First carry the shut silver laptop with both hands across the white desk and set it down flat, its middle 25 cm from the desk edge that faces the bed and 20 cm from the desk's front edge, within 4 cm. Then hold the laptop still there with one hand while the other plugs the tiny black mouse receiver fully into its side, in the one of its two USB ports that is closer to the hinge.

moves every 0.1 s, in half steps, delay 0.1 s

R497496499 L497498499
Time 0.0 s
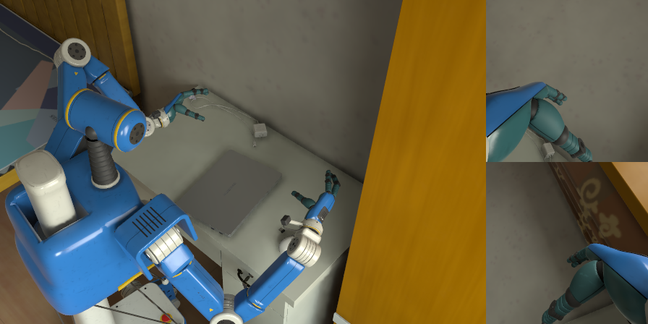C546 R545808531477514596586457527096t515488623i521606624m504606625e481873460 L459813630600508496494523403096t515512623i521394624m504394625e355763630

Lm500502500
Li498500500m500519499
Li496500500m500544485
R499498498 Li495500500m501555462
Lm502540457
Li498500500m502517469
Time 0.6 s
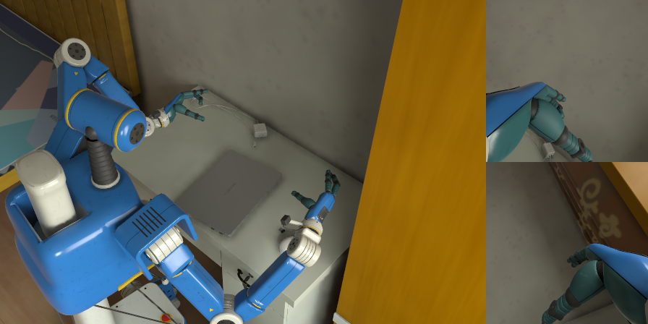C546 R545808531477514596586457527096t515488623i521606624m504606625e481873460 L459813630600508496494523403073t515512623i516395624m505452591e355763630

Lm501504487
Lm500501494
Lm500500496
Rm500498500
Ri498500500m500481499
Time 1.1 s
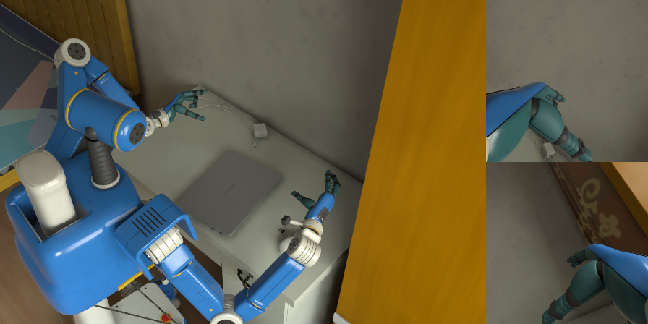C546 R545808531477514596586457527096t515488623i521606624m504606625e481873460 L459813630600508496494523403072t515512623i516395624m506456575e355763630

Ri496500500m500456485
Ri495500500m501445462
Rm502460457
Ri498500500m502483469
Rm501496487
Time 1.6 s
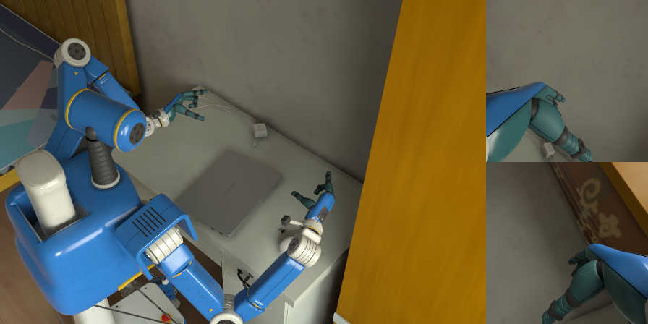C546 R545808531477514596586457527071t515488623i516604624m506544582e481873460 L459813630600508496494523403072t515512623i516395624m506456575e355763630

Rm500499494
Rm500500496
R497492499 L499492498
R497480499e501482502 L499480498e503482501
R497462499m500500499e501464502 L497462499e503464501
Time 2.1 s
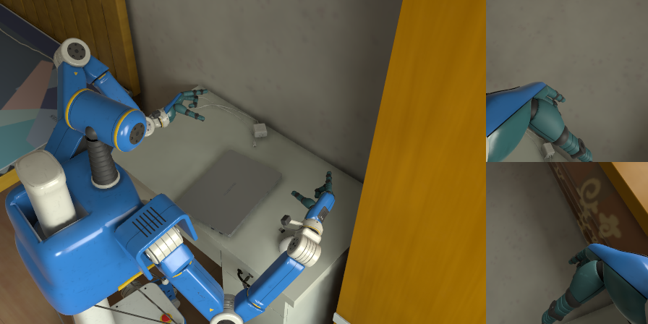C546 R545807531477514596586458527072t515488623i516605624m506544575e481872460 L459812629600508496494523403072t515512623i516395624m506456575e355762630

R497446499e501450502 L497446499e500450500
R497438499e506448499 L497440499e493450497
R497440499e506450499 L497442499e492452498
R499446498e504452500 L497446499e497454499
R499454498e498454501 L497452499e503454501
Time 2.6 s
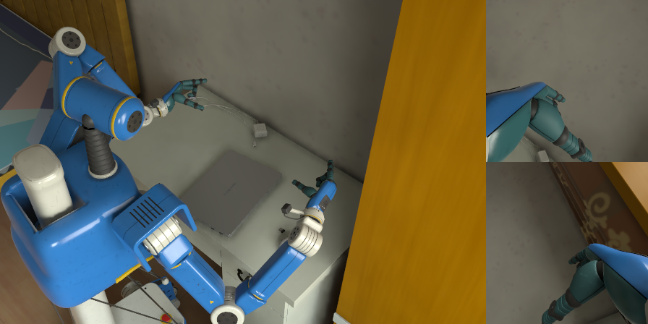C546 R545794531477515596586457527072t515488623i516605624m506544574e482859460 L459799630600508496494523403072t515512623i516395624m506456575e353750630

R499452498e498454501 L499452498e504452500
R497456499e497456502 L499456498e507454500
R497468499e492462502 L497466499e514460503
R497484499
hold
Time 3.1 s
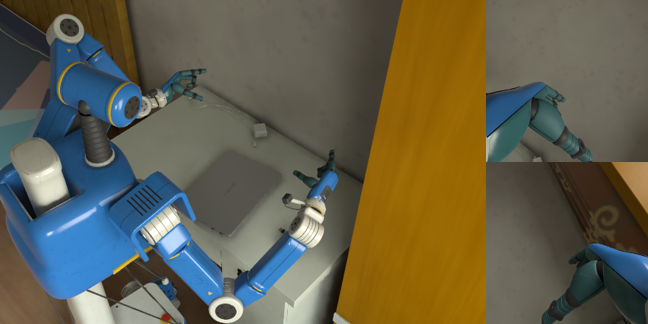C546 R545785531477515596586457527072t515488623i516605624m506544574e481850460 L459790629600508496494523403072t515512623i516395624m506456575e355740630

hold
hold
hold
R497496499
B499505502
B497516505
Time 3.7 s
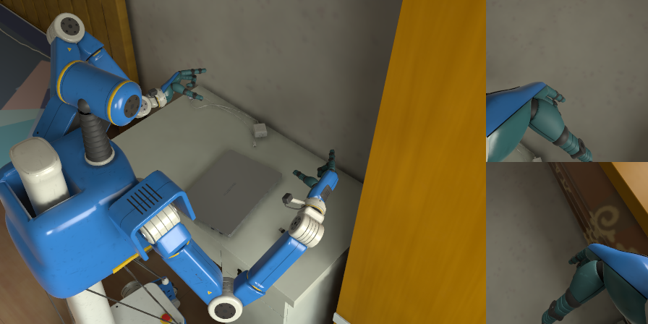C546 R545786531477514596586457527072t515488623i516605624m506544574e480850461 L459790630600508496495523403072t515512623i516395624m506456575e354740631

L495498503 B494530509
B492543514
B489554518
B488559519
B488560520
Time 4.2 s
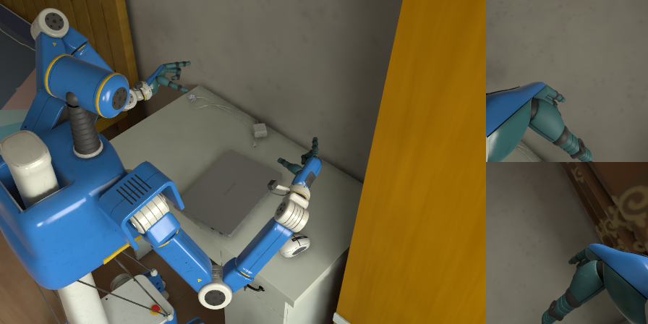C546 R528786551472514595585458531072t515488623i516606624m506544574e464850481 L437790646600508501499523403072t515512623i516395624m506456575e328741644

B488557519
B489550517
B492540514
B495527510
B497513505
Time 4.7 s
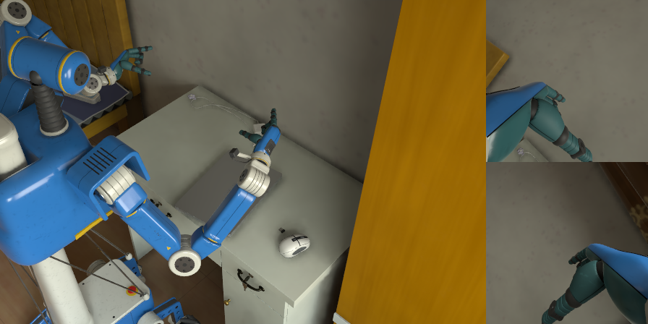C546 R502785578467515593583457536072t515488623i516605624m506544574e447850500 L406790667599508507505523403072t515512623i516394624m506456575e304740656

hold
hold
hold
hold
hold
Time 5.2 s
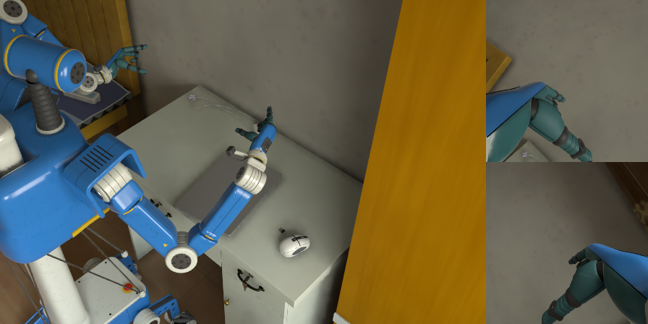C546 R503786577466514593583458536072t515488623i516606624m506544574e446850501 L406790666599508507505524403072t515512623i516394624m506456575e303740656

hold
hold
hold
hold
hold
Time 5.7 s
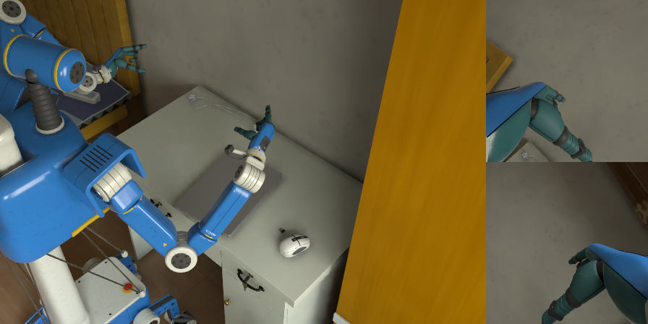C546 R502786579466515593583457536072t515488623i516605624m506544574e446850501 L405790667599508508505523403072t515512623i516394624m506456575e302740656

L497496499
L496492502498500496500
L497488503497502495500
L498482505495504494500e490496493
L496478506493504490500e490492492
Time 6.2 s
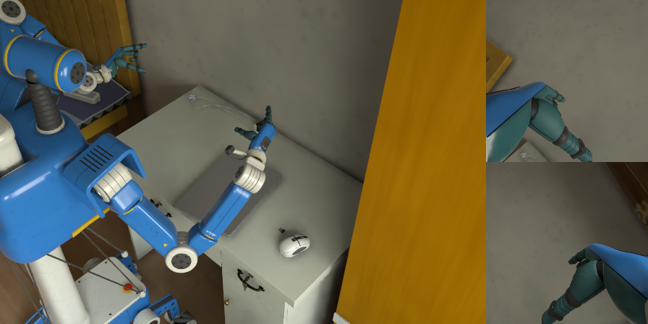C546 R502786578466514593583457536072t515488623i516605624m506544574e446850501 L405789667600506507505522403072t515512623i516394624m506456575e301740655

L495474509492504488500e487492491
L494470511491506484500e482494491
L494466511488506484500e478494490
L492462512485508483500e473496488
L491458513484510481500e470496487
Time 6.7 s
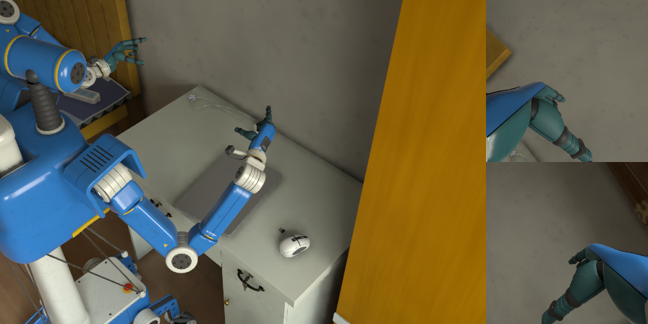C546 R502786578466514593583457536072t515488623i516605624m506544574e446850501 L405782670600495502503513401072t515512623i516394624m506456575e296739653

L490454516484510479500e470498487
L490452516481512478500e467500486
L488452517478512477500e465504487
L488450517475514474500e464506488
L485450516473516475500e462510489
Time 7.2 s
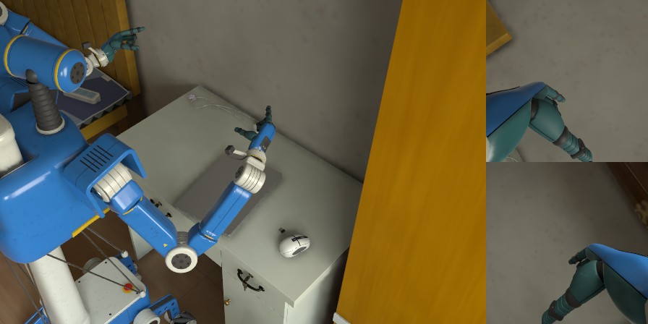C546 R502786578466514593583457536072t515488623i516606624m506544574e446850501 L402771674597477495494497400072t515512623i516394624m506456575e287739650

L485450516470518474500e462514489
L484452514469520475500e460518490
L484452514466522474500e464522493
L487454515462522476500e465526496
L489458514460524476500e467532500
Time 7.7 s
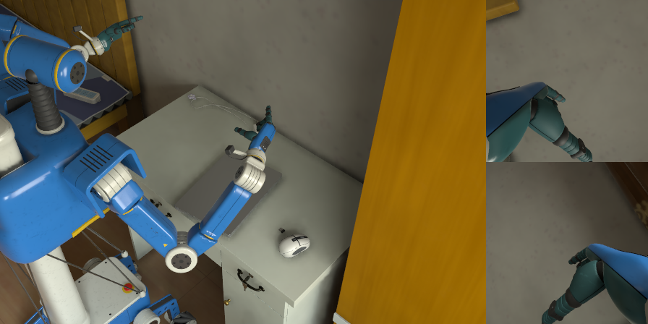C546 R502786578466514593583457536072t515488623i516606624m506544574e446850501 L399758677588454489474474407072t515512623i516394624m506456575e278744648

L492464510459526477500e470536503
L497468508457528478500
L503472505454530482500
L507476501451532485500
L513480499450532488500
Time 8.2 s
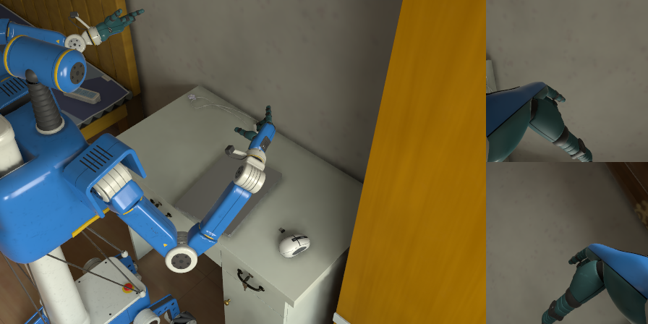C546 R502786578466515593583457536072t515488623i516606624m506544574e446850501 L398750680575435490448450431072t515512623i516394624m506456575e272753649

L521486493449532490500e498546525
L529490491449534495500e507544530
L539492484442538494500e519546537
L547492478430540482500e534562550
L548486476419540463500e555580561
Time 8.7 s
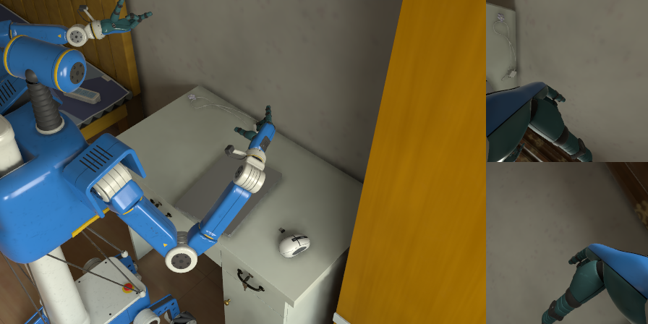C546 R502785578467515593583457536072t515488623i516606624m506544574e446850501 L405747679569427501430433476072t515512623i516394624m506456575e275765657

L544482475411540442500e570596565
L532482479407538433500e575606558
L519488480407538428500e579608547
L513494481407542428500e585606536
L511506482407546428500e595604524
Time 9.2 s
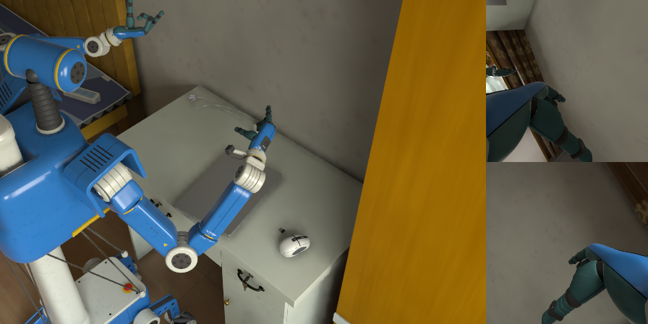C546 R502786579466515593583458537072t515488623i516605624m506544574e447850501 L412744676534418546410485540072t515512623i516394624m506456575e294789670

L517524485404546434500e598604512
L532554488400546441500e605604502
L549580486396546451500e604598492
L565602479396546462500e601590480
L582628462393544474500e600586469
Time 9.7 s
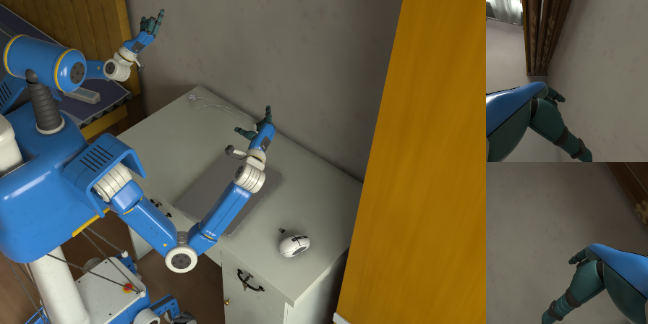C546 R502786578467515593583458536072t515488623i516605624m506544574e446850501 L420758674529464589442568546072t515512623i516394624m506456575e318813670

L599664439392542495500e596578460
L606690414400540518500e582566458
L595698396415540535500e563552460
L573690382428538544500e548540467
L551676373437538549500e540532468
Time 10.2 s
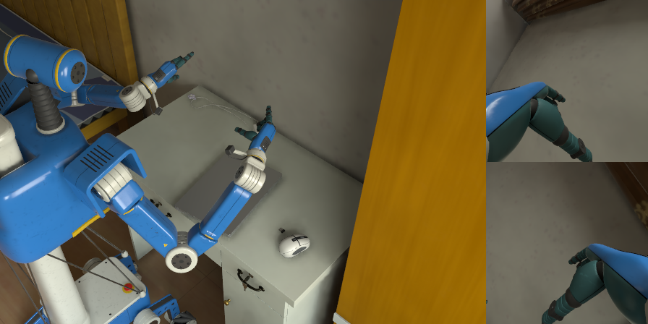C546 R502786578466514593583458536072t515488623i516606624m506544574e446850501 L445805655555541573443582497072t515512623i516394624m506456575e337829661

L531662362441536549500e537528470
L514650355442534547500e534528469
L499634355443528544500e533528467
L490622359438518542500e535528462
L487602381431498536500e535528457
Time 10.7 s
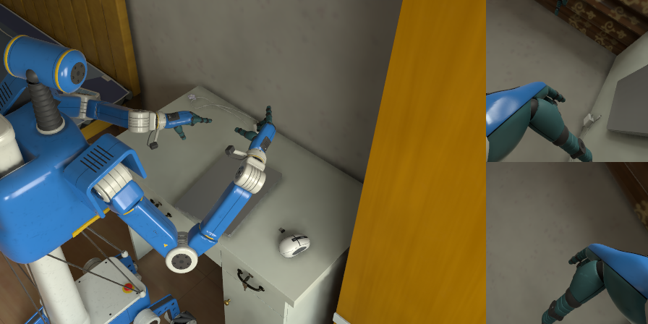C546 R502786578467514593583458536072t515488623i516606624m506544574e446850501 L451845619543586526414548483072t515512623i516394624m506456575e346837652

L491570423436476528500e532526459
L497540466448462517500e524520467
L502522495460456510500e521514473
L504512509467456504500e516512477
L504508514473458504500e514510478
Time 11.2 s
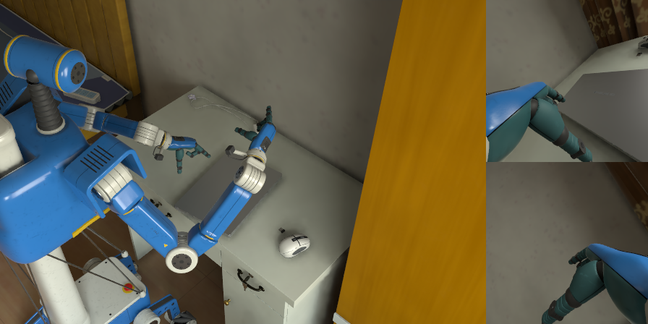C546 R502786578466514593583458536072t515488623i516605624m506544574e446850501 L450860604526596490417517447072t515512623i516394624m506456575e351842644

L505506515477460502500e513508481
L503504512480464500500e512508483
L501502513485468500500e509506487
L501500511487474500500e508506488
L500500509491480500500e507504490
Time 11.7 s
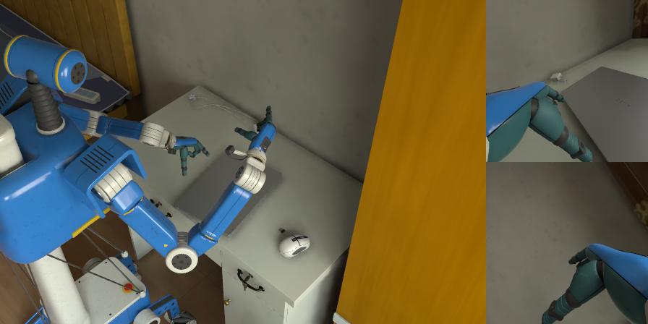C546 R502786578466514593583458536072t515488623i516606624m506544574e446850501 L451861607529594481438504422072t515512623i516394624m506456575e354843640

L499502507494484501500e506504493
L498500505496488500500
hold
hold
hold
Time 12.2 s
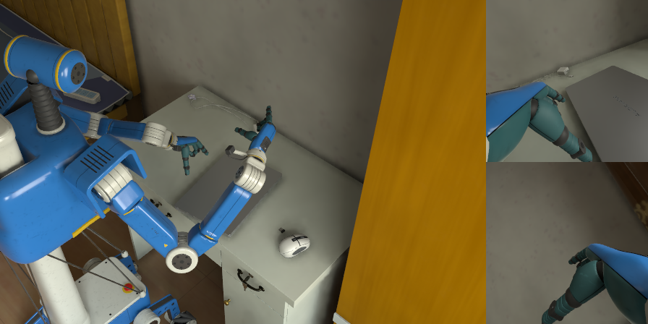C546 R502786578466514593583457536072t515488623i516605624m506544574e446850501 L451862608531593480446500416072t515512623i516394624m506456575e354844639

L497496499500500500500
R498500501497500499500
R502516504492500497500
R506536508484500494500
R512558512473498490500
R516574515465498487500
R517582514463498486500
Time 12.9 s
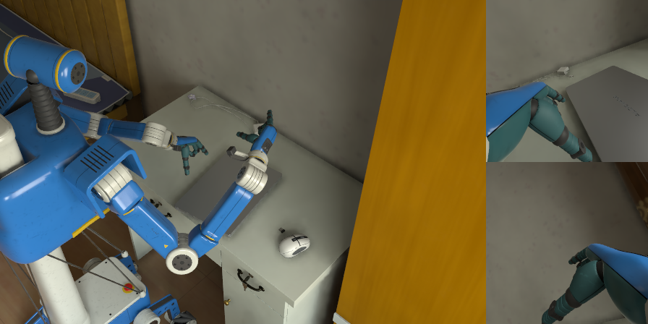C546 R504795580467528590581459542072t515488623i516606624m506544574e447848497 L451862608531593480446500416072t515512623i516394624m506456575e355844638

R516584510463498486500
R513582505461496487500
R513584500461494487500
R512584497462492489500
R512584492462492489500
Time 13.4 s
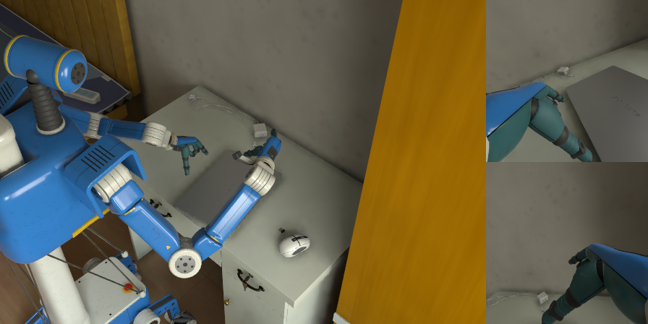C546 R508818581468558575575466558072t515488623i516606624m506544574e450844492 L451862608531593480446500416072t515512623i516394624m506456575e355844638

R509580487464492488500
R509580481462490489500
R507578477463488491500
R505578473464488493500
R505576467464488493500
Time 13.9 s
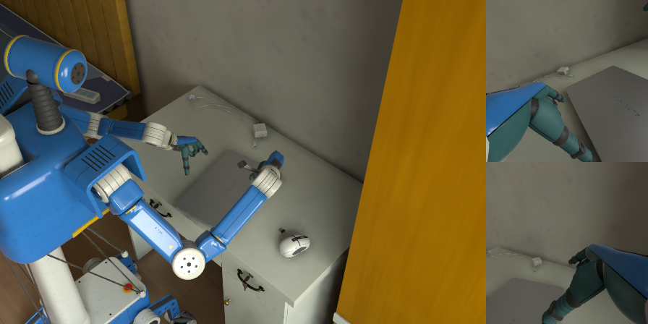C546 R511839576469581550567481572072t515488623i516606624m506544574e453840487 L451862608531593480446500416072t515512623i516394624m506456575e354844638

R502574466464488493500
R503566468469488495500
R501560473474490497500
R501546482483494497500
R498534490490496498500
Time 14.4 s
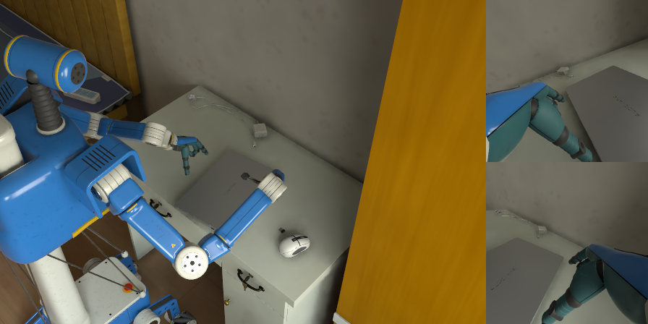C546 R513858568469592524559498581072t515488623i516606624m506544574e454837484 L451862608531593480446500416072t515512623i516394624m506456575e354844638

R497518497
R497508499
hold
hold
hold
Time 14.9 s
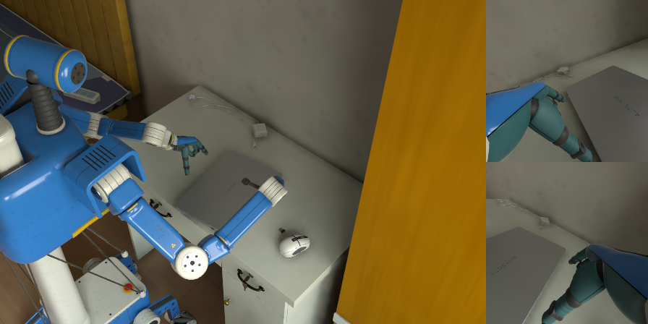C546 R513862567469593522558500582072t515488623i516606624m506544574e454837484 L451862608531593480446500416072t515512623i516394624m506456575e354844638

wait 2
R496494502
R494492501
hold
R497494499
hold
R498496501
L498498501
R494506501 L497508499
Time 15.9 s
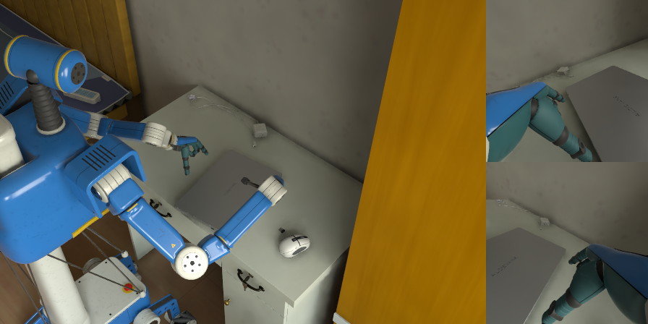C546 R512861567469593522558500582072t515488623i516606624m506544574e454837484 L451862608531593480446500416072t515512623i516394624m506456575e354844638

R489522501 L495522498
R486542502 L493540499499500498500
R482556504499502498500e475528507 L492552497
R484558503 L495554498
R488550503 L498546496e489508494
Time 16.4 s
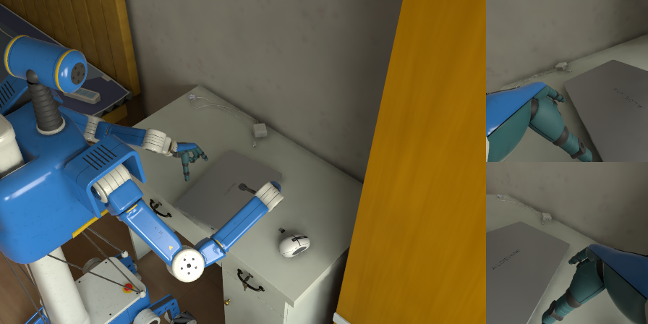C546 R509872567470593522558500581072t515488623i516606624m506544574e449842485 L451872608532593480446500416072t515512623i516394624m506456575e350847637

R494534501 L499534498
R496522502 L499520498
L497510499
R496502502
hold
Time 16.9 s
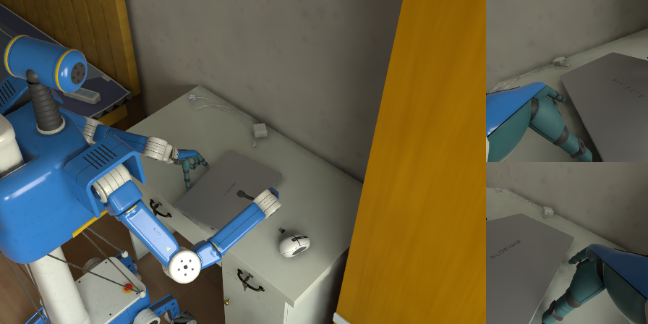C546 R509877568470593522558500581072t515488623i516606624m506544574e448843485 L451878607532593480446500416072t515512623i516394624m506456575e349848636

R497496499
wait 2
L498496501
L498494501
L496494502
L496494500
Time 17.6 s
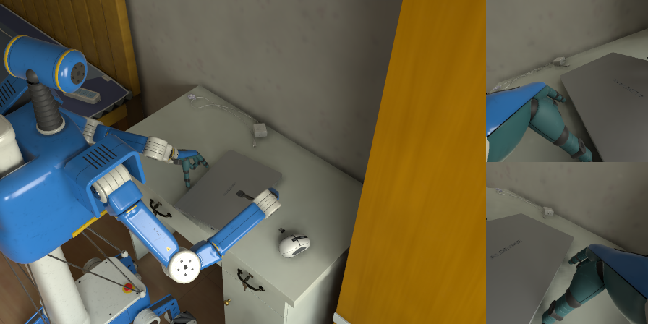C546 R509877568470593522558500581072t515488623i516606624m506544574e447843485 L451877607532593480446500416072t515512623i516394624m506456575e349848636

hold
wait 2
R498498501 L498500501
R498502501 L498504501
R496506502 L498508501
R496508500 L497508499
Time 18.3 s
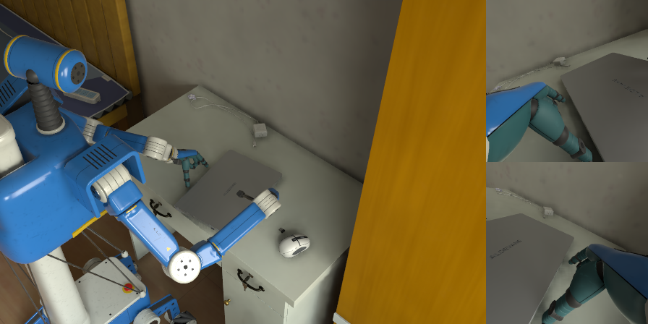C546 R509878568470593522559500581072t515488623i516606624m506544574e447844485 L451878607532593480446500416072t515512623i516394624m506456575e349848636

R497508499 L497506499
R497508499 L497506499
R498506501 L498508501
R498496501 L498496501
hold
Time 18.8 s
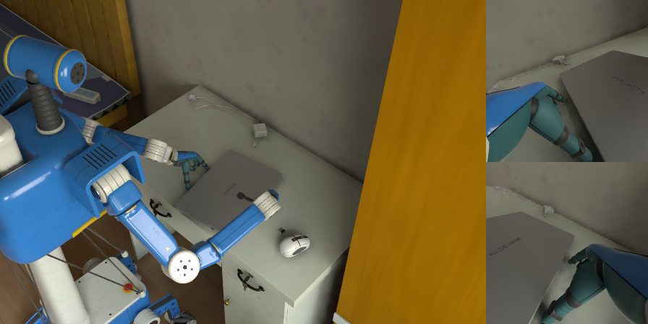C546 R509880568470593522558500581073t516487623i516606624m506544574e447844486 L450880607532592480446500416072t516513623i516394624m506456575e348849636

hold
R497498499
hold
hold
R487498506t499501500i499500500 L508498494
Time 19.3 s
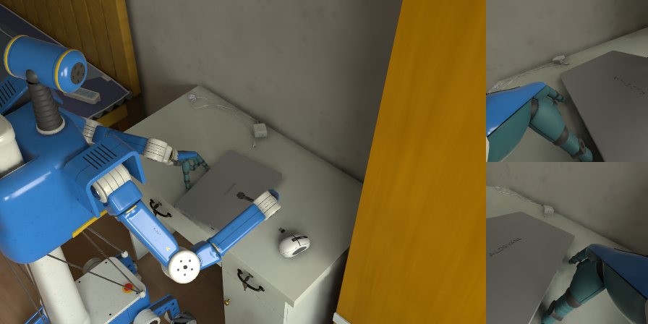C546 R509879568470593522558500581072t516487623i516606624m506544574e447844486 L450879607532593480446500416072t515512623i516394624m506456575e348849636

R477498513 L518498487
R471498518 L525500482
R469500519 L525500482
R470502521 L524502480
R468506521t507501501i502500500 L527504477t506499501
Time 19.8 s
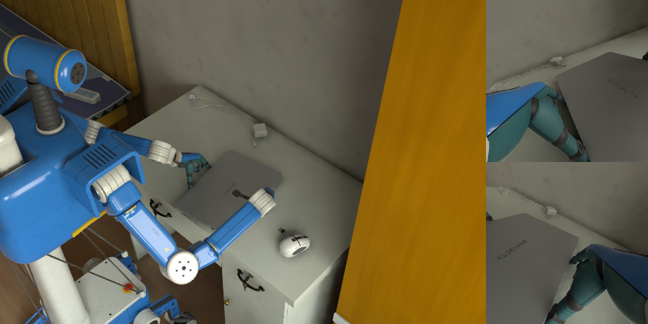C546 R505879570471593521559500581072t507488622i512606623m506544574e445845485 L455879605531593480446500416073t508514622i513394623m506456575e353848633

R472508520t512501502i505499501 L523504478t510498502
R473508519t516501502 L521504479t514497503
R473508519t519501502i507498502 L520506482498504496500t517497503
Rt521501502i508498502 Lt519496503i507501501
Rt522501502 Lt521496503
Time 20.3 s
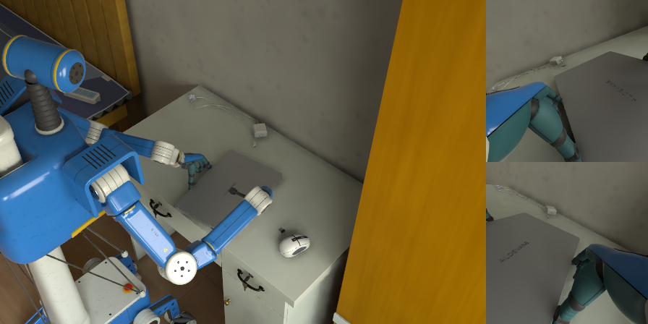C546 R504879571472594520560501580072t503488621i510607622m506544574e445845485 L456879604530593481448499414074t503514621i510394623m506456575e355848631

Rt523501502i509497502 Lt523495504i508501502
Rt528501501i510496502 Lt524494504i509501502
Rt530501501i511496503 Lt526493504i510502502
Rt531501501i512496503 Lt530493504
Ri513495503 Lt531492504i511502502
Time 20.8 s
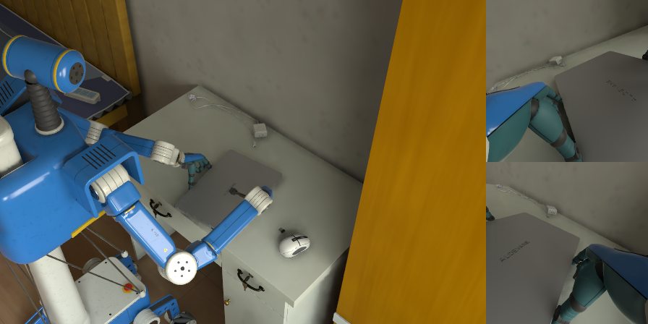C546 R504879571472594520559501580072t504488622i510607622m506544574e445845485 L456879605530593481448499415074t504514621i510394623m506456575e355848631

Rt530502500 L519504480t532491503i512502502
Ri514495503 Lt533491503i513502502
R470508521t529503501i515495503 L520504477t534490503
R468502521t530503501i515495503 L522500477t536489502i514503502
R468494521t526504501i516495503 L522492477t535488502i515503502
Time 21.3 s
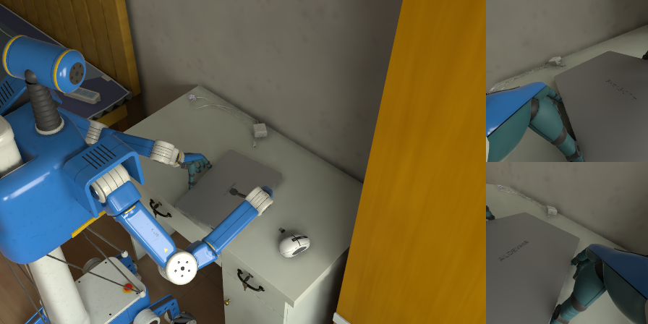C546 R504879571473594520559500581072t506488622i511606623m506544574e445845485 L456879605530594481447500415074t506514621i510394623m506456575e355848632

R468484521i517495503 L524478476t535488502
R468468521t525504501 L524462476t535487502i516504502e526488495
R468452521t526503501i518493503 L522446477i517506503
R464444523t523503502i519492504 L520432476t535488502i517509504
R464444521t523502501i520491504 L517432475t534489502i516512505
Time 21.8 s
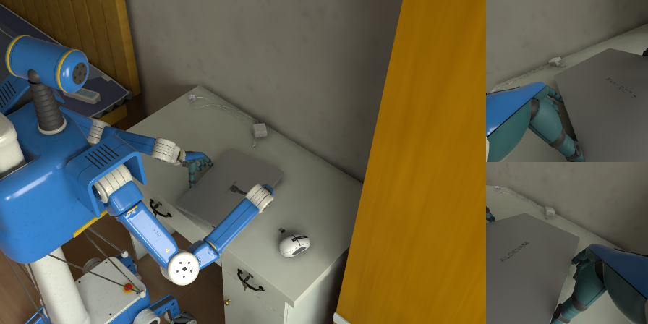C546 R505874571472594520561501580071t504490622i511608622m506544574e447844484 L456876605528594481447499415072t507511622i513392622m506456575e356847633

R464452521t524501501i520489505 L516436473t533489502i515514505
R464464523t523501501i521488505 L519450474i515516505
R464478523t520502501 L519464474t531490502i514516505
Rt521502501i522488504 Lt532489502i514517505
Rt518502501i522488505
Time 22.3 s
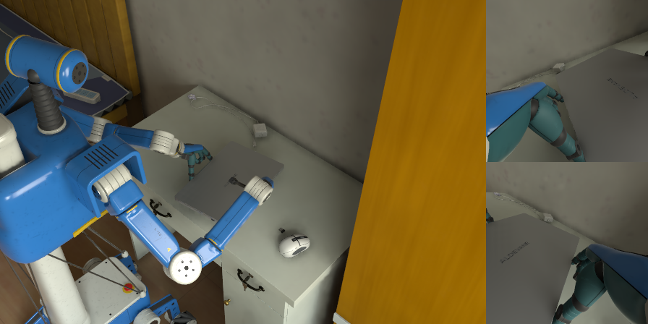C546 R505867571472594521562501579071t502490621i511608622m506544574e448842483 L456868605529594481448499415072t507512622i514394623m506456575e358845633

Rt518502501i522487505
R466492522t518501501i522486505 Lt532488502i515516504
Ri522485506 Li515516504
R463492526506488504500 L516480477496504491500
R459492535506486504500i522485506 L507480481496502491500t530487502
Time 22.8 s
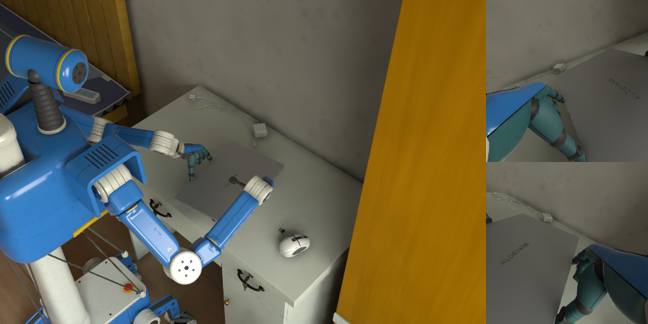C546 R505867571472594521562501578071t499490620i510608622m506544574e448842483 L456868605529594482448499414071t509512622i515396624m506456575e358845633

R449492552506480504500i522484506 L493480490496496491500
R435494579505472502500 L473480504497488493500t529487503e486506502
R424494597503466503500i521484506 L458482515497482493500t528486503e474510505
R416494605504464505500 L452482520497480493500t529486503e469512505
R415494603504464505500 L452484520496480491500e468514502
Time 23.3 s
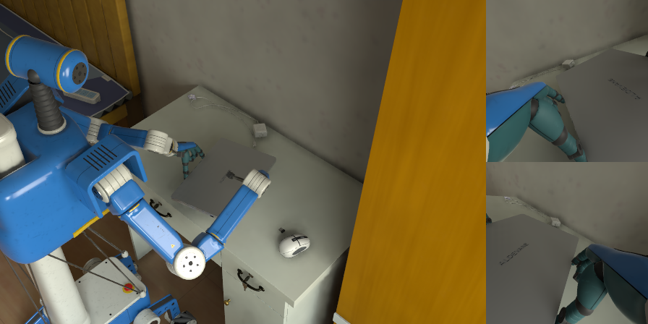C546 R499867582470594518552501585071t499489620i510606623m506544574e452843492 L446868610531594485459499409071t509512622i515397624m506456575e350848635

R414496604504462505500 L455482521498480490500t530486502e468512502
R413494602504462505500 L459484521498480492500i515514503e470510501
R410494601503464505500i521484506 L460484523500480491500t531486502e471508500
R407496600503464505500 L461484525500480491500t531486502e471508500
R407496598503464505500t520503503 L462484527500478491500e471508500
